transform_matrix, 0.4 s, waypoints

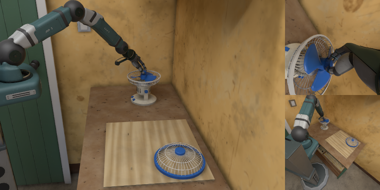R 791 136 201, 44 -38 -82, 65 76 0, 22, tips 15 28 124, 23 65 125, 6 66 125. Base. Camera -32 -1189 777, 47 77 -43, 85 -52 1
matrix: -0.616 0.654 0.440 0.791 0.534 0.757 -0.376 0.136 -0.579 0.003 -0.816 0.201; gripper: 0.022; thumb: 0.015 0.028 0.124; index: 0.023 0.065 0.125; middle: 0.006 0.066 0.125
base: 0.000 0.000 0.000

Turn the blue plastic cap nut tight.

matrix: -0.425 0.899 0.106 0.794 0.878 0.438 -0.193 0.134 -0.220 0.011 -0.975 0.193; gripper: 0.007; thumb: 0.017 0.048 0.119; index: 0.022 0.054 0.122; middle: 0.006 0.056 0.121
